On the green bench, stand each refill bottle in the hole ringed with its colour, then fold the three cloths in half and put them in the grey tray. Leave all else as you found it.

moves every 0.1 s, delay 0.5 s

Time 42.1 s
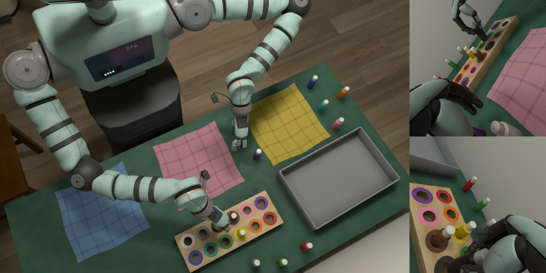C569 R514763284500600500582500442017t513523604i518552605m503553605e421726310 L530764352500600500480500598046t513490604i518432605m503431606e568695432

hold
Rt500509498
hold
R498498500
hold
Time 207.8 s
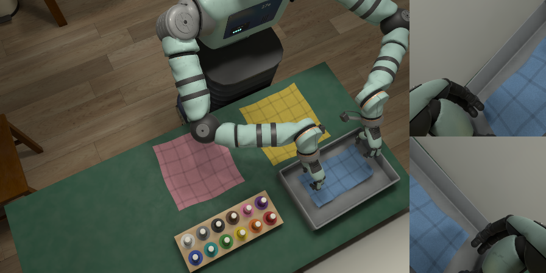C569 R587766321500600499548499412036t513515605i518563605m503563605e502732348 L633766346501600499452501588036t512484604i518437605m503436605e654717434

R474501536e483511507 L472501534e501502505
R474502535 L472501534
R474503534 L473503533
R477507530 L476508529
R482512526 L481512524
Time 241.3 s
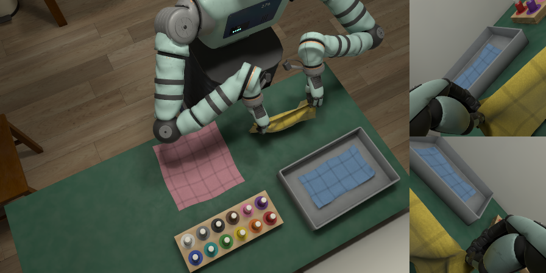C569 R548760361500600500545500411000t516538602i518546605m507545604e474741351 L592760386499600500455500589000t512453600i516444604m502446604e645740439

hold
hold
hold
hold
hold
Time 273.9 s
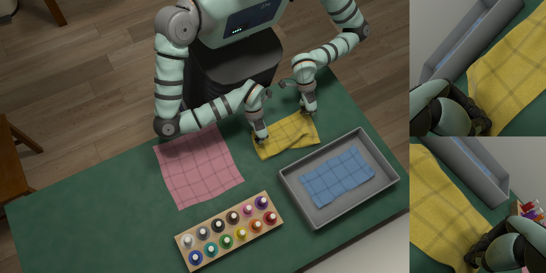C569 R552786361500600500537500407000t511543602i518537603m503540605e473751359 L596787386501600500449501586000t511462602i517466602m503463604e641752454

R493501510500502500500 L498502506
R493501510500502500500 L498501506500501500500
R494500510501502500500e498504506 L498501506500501501500
R494500511501502500500e498504506 L498501506500501501500
R494500510500502500500 L498501506500501500500
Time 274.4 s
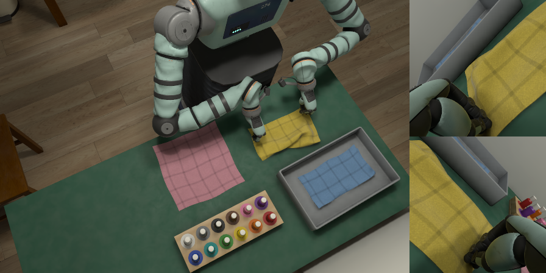C569 R550786364500600499535499406000t511543602i518537603m503540605e471753361 L595787388500600500450500587000t511462602i517466602m503463604e641751455

R493500510500502500500 L498501506500502500500
R493500510500502500500 L498501506
R494500510500502500500 L498501506
R494500509500502500500 L498501506501501500500
R493500509 L498501505
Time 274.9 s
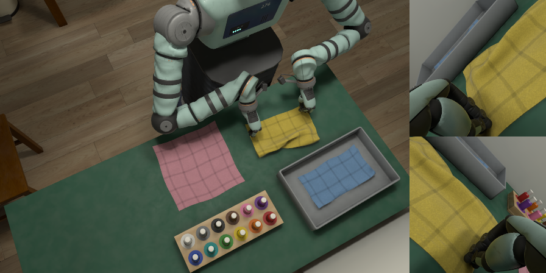C569 R547787369500600500532500405000t511543602i518537603m503540605e470756365 L595787389500600500452500588000t511462602i517466602m503463604e642751457

R494500508500502500500 L498501504500501501500
R496500505 L499501504
hold
hold
hold
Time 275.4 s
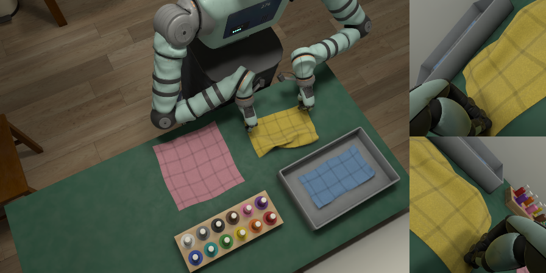C569 R544787373501600500528500404000t511543602i518537603m503540605e468760370 L594787391500600500454500589000t511462602i517466602m503463604e642750458

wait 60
R499499505500499500500 L498501505
R498499508500498501500e500499498 L498501507
R498499510500497501500e500499498 L497501509
R498499510500497500500e499501501 L497501510
R497499509500498500500e498501502 L497501510
R497499508500498500500e499501501 L497501509
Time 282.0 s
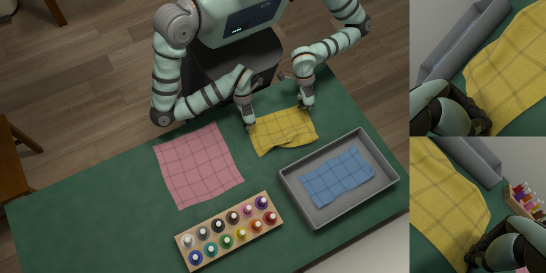C569 R542787374501600500527500404000t511543602i518537603m503540605e467761373 L594787392499600500455500589000t511462602i517466602m503463604e643750458

hold
R500499502
hold
hold
hold
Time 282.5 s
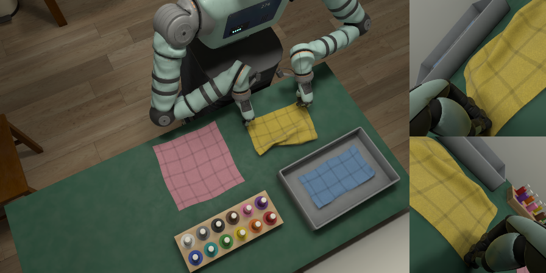C569 R541787379500600500531500405000t511543602i518537603m503540605e467762374 L593787395499600500455500589000t511462602i517466602m503463604e643751461

R499495501 L499498502
R500491500t507531478m502487492 L499493501501501500500t507471482i496519487m502512493
R502489495t505518488i498490494m501496496 L501489496500502499500t505482490i498508495m500502498
R505488489500500500500t502490501i501514503m500514501 L503488490500503500500t502507501i501487503m499483503e506491488
R507489485t502470503i501526503m499527502 L504489485500503500500t502526503i501472504m499472502e507489485
R508491482t501470502i501526502m500522501 L505490481500503500500t502530503i501472502m500471502
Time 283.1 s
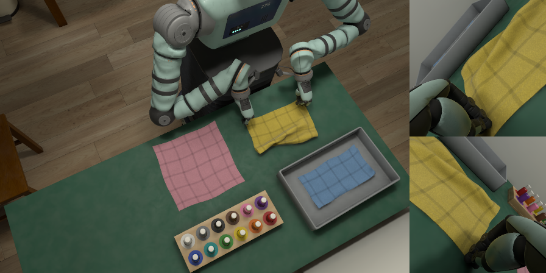C569 R541787380500600500532500405000t511543602i518537603m503540605e467762374 L592787396499600500455500589000t511462602i517466602m503463604e642751461

R508493481t501474501i500522500m501516500 L505492480500503500500t501523502i499478500m501483499
R509495481i499511499m501507499e505486480 L506493480500503500500t500510500i499488499m501492499
R509498481t500494500 L506496480500503500500
R509500480 L506499480500503500500
R509501480 L506500480499504499500
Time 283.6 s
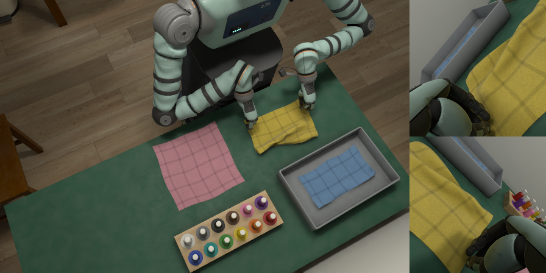C569 R544781374500600500532500405014t512528604i519553606m502558606e469763374 L594782391500600500459499591015t512474604i519449606m502444606e644748457

R508500481 L506499481499504499500
R506500486 L505499485
R504499491 L503499490500501500500
R502499496 L501499496
hold
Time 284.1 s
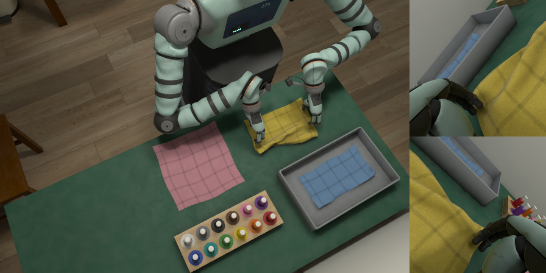C569 R549781363499600500532500405046t512510604i518569606m503568606e472756365 L598780380500600501464499593045t512490605i518432605m503432605e646744450

hold
R502499498501499500500t500504500i500497500m500497500e501495494 L499501499t500497500i500503500m500503500
R504500494t501505500m500498500e502493492 L499504497500499501500t500494500m500502500
R506501493t501518498i499489499m500494499e503494494 L500506497t501484498i500509499m501505499
R506503494500499499500t500501500i500499500m500499500e503495495 L500506498t500497500i500502500m500501500
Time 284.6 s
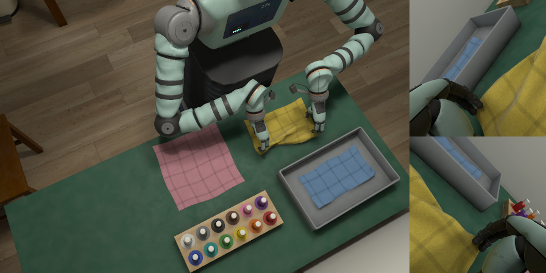C569 R552781357500600500532500405046t512510604i518569606m503568606e473753361 L600781373500600501468499595046t512490605i518432605m503432605e647742446

R503504497t501514497i500490498m500493498 L500505499t500503500i500499500
R500506499500500500500t500494501i500503500m500500501 L499505500
R500506500m500501500 L499504501
R500506501i500505501 L499505501
R499506501m500501500 L499505501
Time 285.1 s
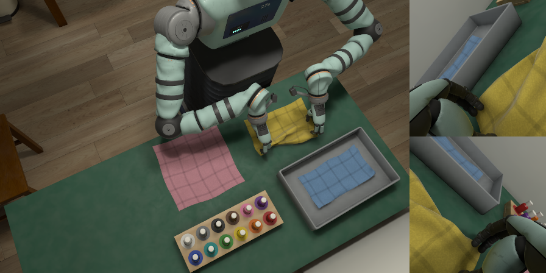C569 R554782355500600501533501406031t513520604i518562605m503565605e474751359 L600783372500600501467499594032t513481604i518437605m503435605e646743446

R499505501 L499504501
Li500499501
Lm501500500
R500503500t500498500 L500504500
hold
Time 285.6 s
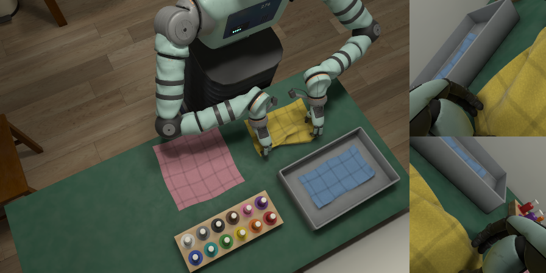C569 R554786354500600501534501406036t513516605i518564605m503564605e474750358 L600786372500600500467499594039t513486604i518435605m503435605e645744447

hold
Ri500501500m500500501
Rt500504500i500495500m500496501 Lt500495500i500505500m500505500
Rt500505500
Ri500495500m500496500 Lt500495500
Rt500505500i500494500m500501500 Lt500496500i501500500m500505500
Rt500505500i500494500 Lt500496500
Rt500506500i500498500 Lt500496500m500505500
